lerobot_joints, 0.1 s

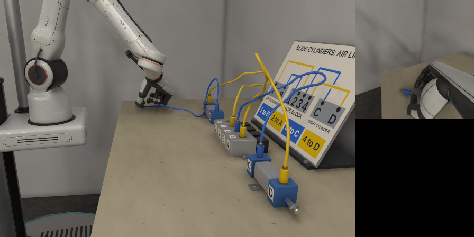R joints 22 10 130 -104 -75 113, 426 56 20, -35 42 -84, 77 64 0, 10, tips 24 45 155, 25 89 157, 9 62 105, -14 57 94, -30 55 84. Torso joints 447. Base. Camera 244 -1207 332, 24 93 -28, 97 -25 0
{"j1.pos": 22.4, "j2.pos": 10.2, "j3.pos": 130.0, "j4.pos": -103.7, "j5.pos": -74.8, "j6.pos": 112.8, "grip.pos": 7, "thumb_x.pos": 23.9, "thumb_y.pos": 44.5, "thumb_z.pos": 154.5, "index_x.pos": 25.1, "index_y.pos": 88.9, "index_z.pos": 157.0, "middle_x.pos": 9.1, "middle_y.pos": 62.0, "middle_z.pos": 105.4, "ring_x.pos": -14.4, "ring_y.pos": 57.4, "ring_z.pos": 93.6, "little_x.pos": -30.4, "little_y.pos": 55.5, "little_z.pos": 84.3, "t1.pos": 447.0, "forward.pos": 0.0, "left.pos": 0.0, "turn_left.pos": 0.0}

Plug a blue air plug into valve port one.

{"j1.pos": 22.0, "j2.pos": 10.0, "j3.pos": 131.3, "j4.pos": -103.4, "j5.pos": -73.7, "j6.pos": 112.3, "grip.pos": 7, "thumb_x.pos": 23.9, "thumb_y.pos": 44.6, "thumb_z.pos": 154.5, "index_x.pos": 25.5, "index_y.pos": 88.6, "index_z.pos": 156.9, "middle_x.pos": 9.1, "middle_y.pos": 62.3, "middle_z.pos": 105.0, "ring_x.pos": -14.5, "ring_y.pos": 57.4, "ring_z.pos": 93.7, "little_x.pos": -30.8, "little_y.pos": 56.2, "little_z.pos": 83.4, "t1.pos": 447.0, "forward.pos": 0.1, "left.pos": 0.1, "turn_left.pos": 0.0}
